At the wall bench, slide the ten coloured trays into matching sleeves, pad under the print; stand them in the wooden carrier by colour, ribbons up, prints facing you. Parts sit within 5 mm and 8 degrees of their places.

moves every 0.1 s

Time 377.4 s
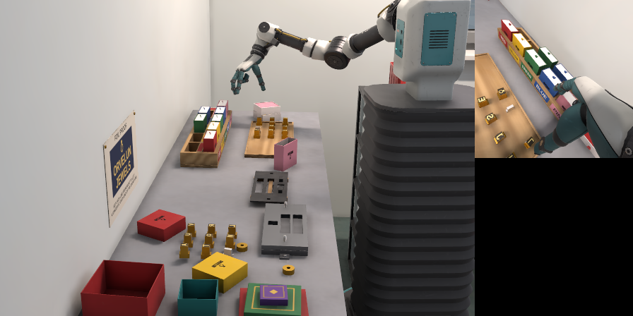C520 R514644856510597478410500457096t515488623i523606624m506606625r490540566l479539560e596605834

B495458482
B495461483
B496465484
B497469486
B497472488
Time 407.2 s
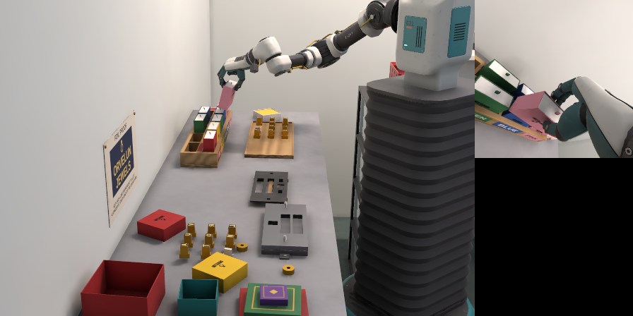C520 R492633825483589543406472519031t515524624i524570625m506571625r490543556l478542551e584607852

R461500544510495499500
R464501547509495499500
R468502551507495498500
R473506551503495497500
R483515541497496496500
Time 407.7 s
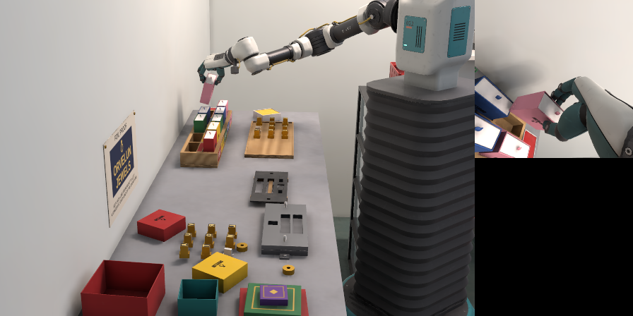C520 R473635851482583553404475508031t515524624i524570625m506571625r490543556l478542551e580597856

R494525525491496495500
R503525507489497495500
R508518496491499496500
R507508493495500498500
hold
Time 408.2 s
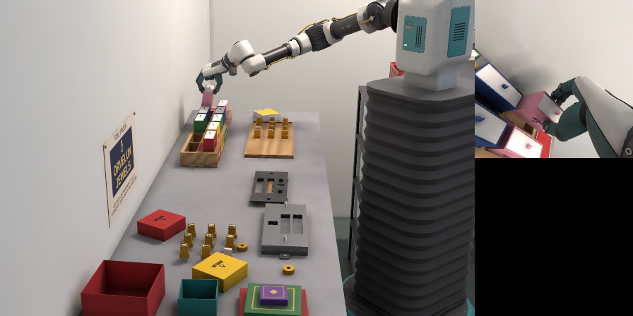C520 R473646855487591540402483508031t515524624i524570625m506571625r490543556l478542551e581594858

hold
hold
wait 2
R502497499
R503497500
hold
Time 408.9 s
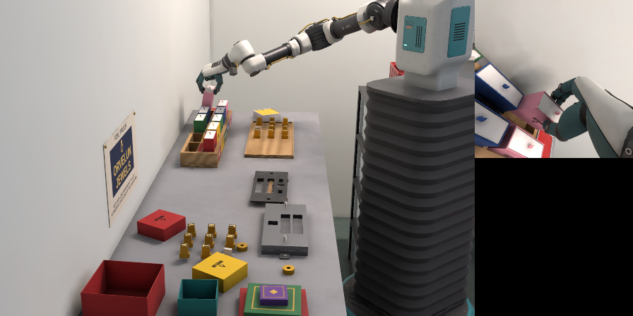C520 R473646855487591540402483508031t515524624i524570625m506570625r490543556l478542551e581593858

hold
hold
R502496506
R502497511500501500500
R502501509
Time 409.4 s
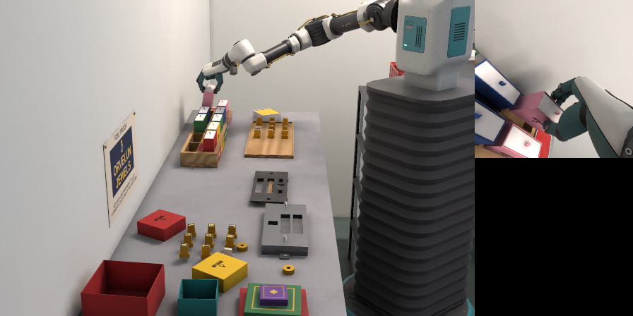C520 R474645857487591540402483508031t515524624i524570625m506571625r490543556l478542551e580588860

R502506503
R502507500
R502505499
R503503498
R504501497
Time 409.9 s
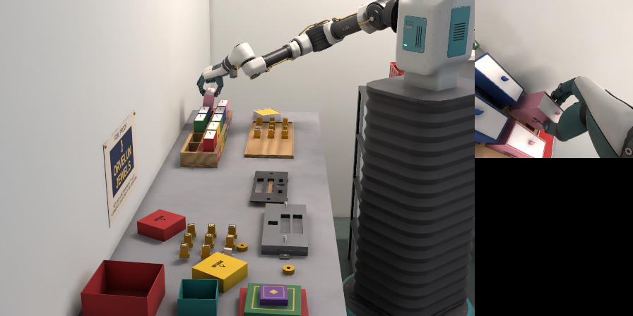C520 R474649858488591539402483508031t515524624i524570625m506570625r490543556l478542551e582594858

R503499496
R502499497500500498500
R499500499499500496500
R496501501498500494500
R494504503496500492500
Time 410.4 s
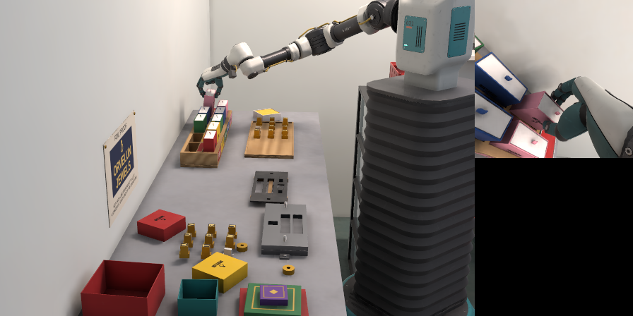C520 R474650858492592538401488509031t515524624i524570625m506570625r490543556l478542551e580598855

R494507503495499491500
R495510503495499493500
R496512503496500495500
R499513502
R501512500
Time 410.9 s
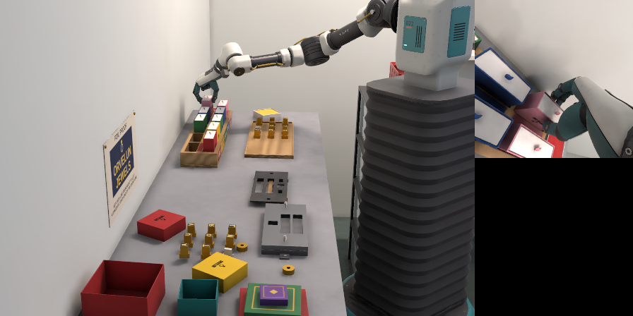C520 R471657859503595531400500509031t515524624i524570625m506570625r490543556l478542551e575606845

R502510500
R501505500
R502502499
hold
hold
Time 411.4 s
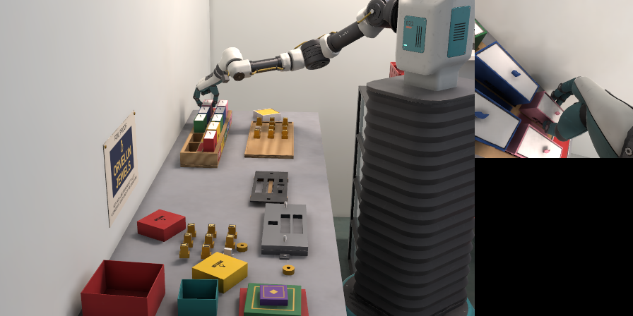C520 R471661859503595531400500509031t515524624i524570625m506570625r490543556l478542551e575608843

hold
R501498500
Rt501510498i499495499m500495498
Rt500503500i500498500m500498500
Rt500499500i500501500m500501500
Rt500497500i500503500m500503500
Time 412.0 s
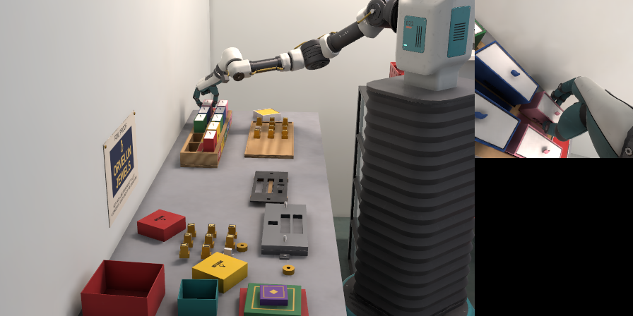C520 R471661860503595531400500509033t515523625i524571626m506571626r490543556l478542551e575608843

Rt500495500i500505500m500505500
Rt500494500i500506500m500506500r500498504l501498502
Rt500496500i500503500m500503500r500499503l500499503
Rr500498507l501498506
R502496499r500500504l500499503
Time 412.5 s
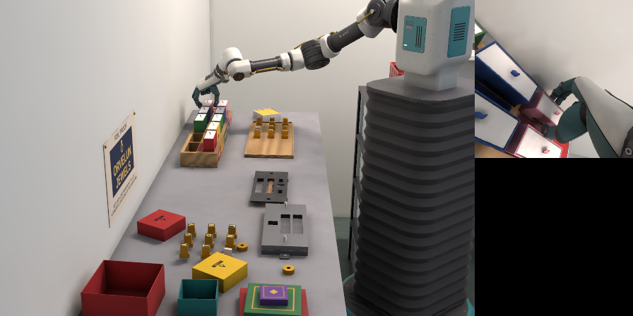C520 R471661860503595531400500509045t515517625i524577626m506577625r490541560l478540554e575608843

R502490499r500499503l501498503
R502482499500499500500t500495500i500505500m500505500r500500502l501499503
R502476494499496499500t500483500i500517500m500517500r500500502
R504474485497492499500t501472499i500524500m500528500r500500502l500500502
R507478469495485498500i500519499m500524499r500500502
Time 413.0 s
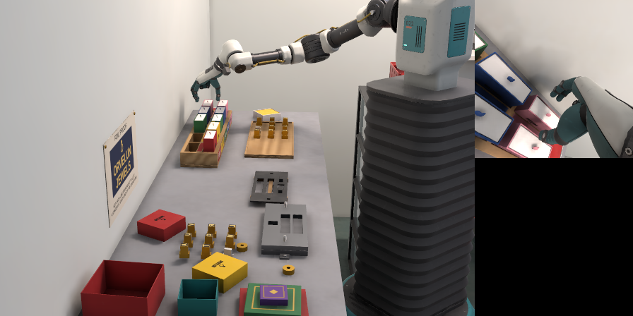C520 R471652857502595530400501503077t515501625i524593626m507593626r490541565l479539559e576602849

R509484455493477497500m500513499
R511491446491472496500t500496499i500506499
R511496444490470497500
R510500447491471498500r500499500
R509501453492474499500
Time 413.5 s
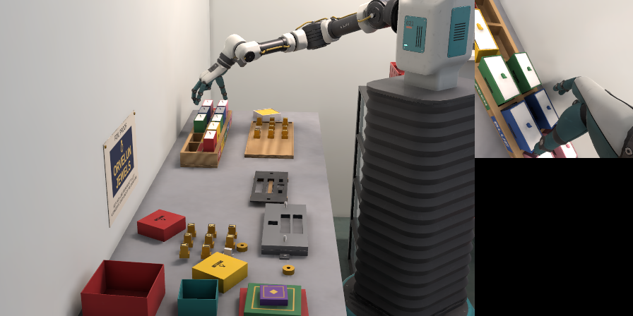C520 R476649831496599516410503457096t515488623i524606624m507606625r490541566l479539559e577592855

R507501464494481500500
R505500475495487500500
R503500488497493500500
R502499495
R501498499
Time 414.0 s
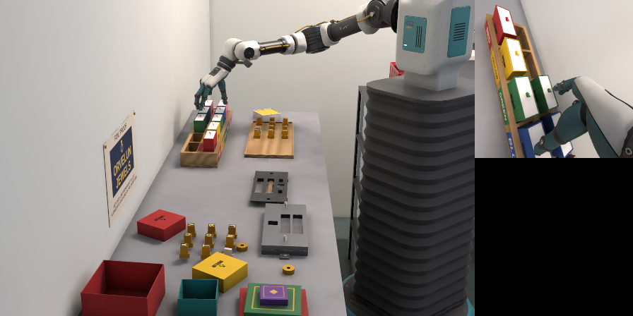C520 R477650819493599508421500439096t515488623i524606624m507606625r490540566l479539559e576595853

hold
hold
B501501501
B505504503
B511509506
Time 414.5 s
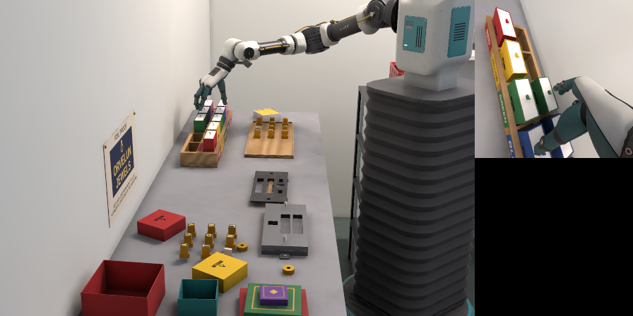C520 R477650817493600507421499438096t515488623i524606624m507606625r490540566l479539559e575596852

B517515508
B523521511
B529525514
B534530518
B537534520
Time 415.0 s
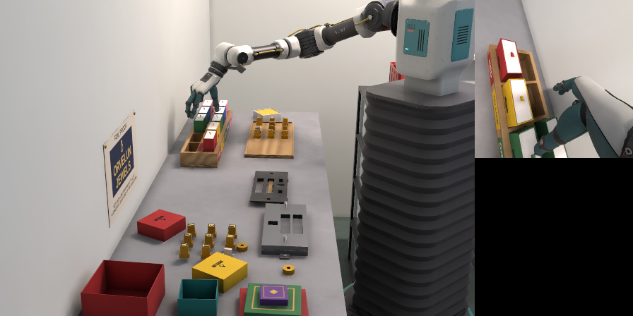C520 R470650789493599507425500434096t515488623i524606624m507606625r490540566l479539559e567596831

B541537521
B545540523
B548543525
B549545526
B551546527
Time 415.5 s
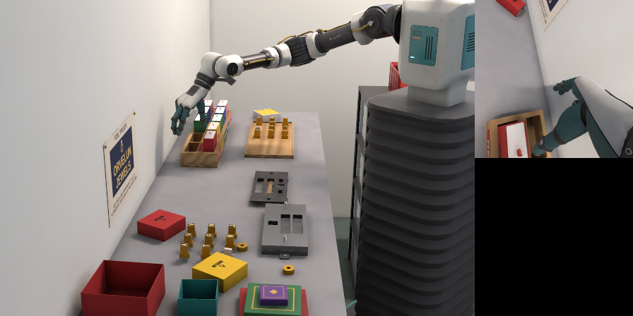C520 R461650739492599507431500428096t515488623i524606624m507606625r490540566l479539559e555595792

B552547527
B552547527
B552546527
R502498501 B551546527
B548544525
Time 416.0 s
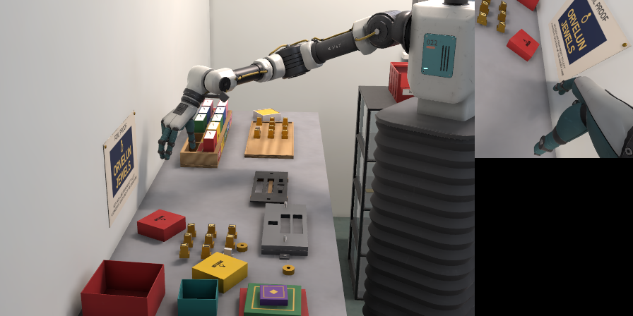C520 R457650684492599506438500421096t515488623i524606624m507606625r490540566l479539559e545596745

B545541523
B542537522
B539535520
B535531518
B530526515
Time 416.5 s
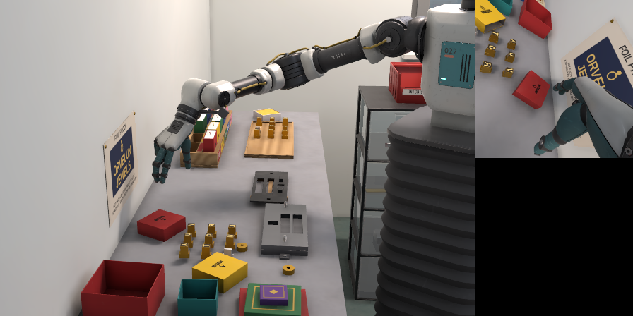C520 R457650641491599506444500417096t515488623i524606624m507606625r490540566l479539559e541595708

B524521513
B519517510
B513512507
B508507504
hold
